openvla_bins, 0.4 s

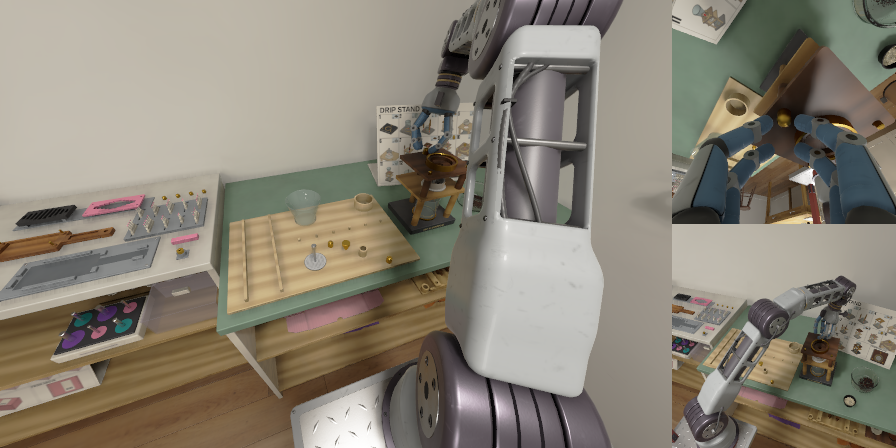R 267 -229 663, -18 88 43, 84 36 -39, 23, tips 18 -19 146, 18 19 146, -18 19 147, -18 -19 147. Head -18 43. Camera 1313, 0 -74 -68

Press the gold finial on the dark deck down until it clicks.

128 130 130 128 128 128 35 128 131 128 128 126 127 128 124 128 128 132 128 128 128
